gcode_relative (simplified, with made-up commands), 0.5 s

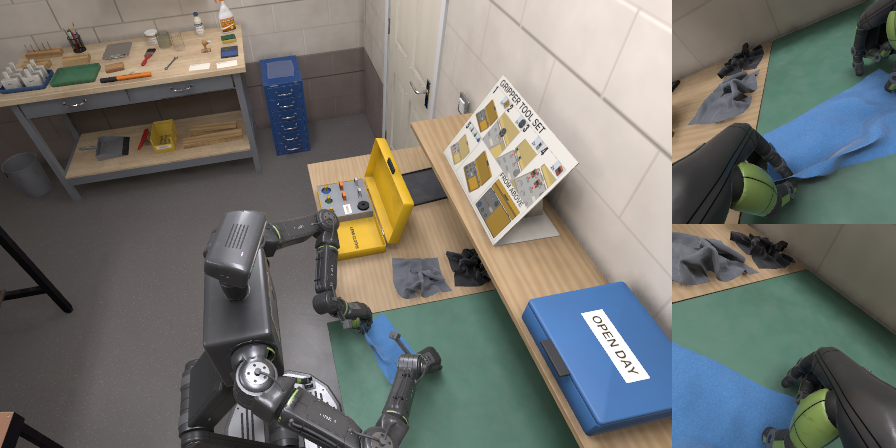R 519 -93 16, -12 19 -97, 94 34 -5, 33, tips 15 14 125, 15 79 126, 6 43 74, -10 41 66, -22 39 60. L 369 62 20, 9 -21 -97, -94 -33 -1, 0, tips 16 -40 123, 16 -54 124, 7 -44 65, -10 -42 58, -21 -41 52. Base. Camera 207 -699 1397, 8 68 -73, 98 -18 -6

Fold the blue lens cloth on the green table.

T1 G91 G1 X-3.4 Y-1.4 Z-1.1 A0.0 B0.0 C0.0 S12.6
T1 M100 (thumb) 0.9 14.0 -2.0
T1 M100 (index) 1.0 -13.8 -2.1
T1 M100 (middle) 0.0 0.0 -3.0
T1 M100 (ring) 0.0 -0.1 -3.1
T1 M100 (little) 0.5 -0.5 -2.6
